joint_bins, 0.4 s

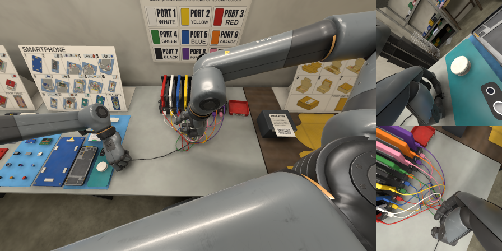R joints 92 80 -92 135 -93 62 15, 392 -82 162, 43 62 -65, -28 -59 -76, 16, tips 17 31 123, 25 63 125, 6 62 125, -13 40 66. L joints 80 59 -115 90 -46 74 19, 392 169 1, -4 -24 -97, 100 2 -5, 0, tips 17 -35 107, 25 -57 108, 6 -44 67, -13 -40 59. Torso joints 636. Base. Head -17 56. Camera 117 -21 578, 53 -17 -83, -30 -95 0

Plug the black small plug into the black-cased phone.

128 128 128 128 127 128 128 42 128 128 128 128 128 128 128 128 128 128 128 128 141 133 128 138 130 135 126 0 128 133 130 129 123 131 128 128 126 128 128 127 129 128 128 128 128 128
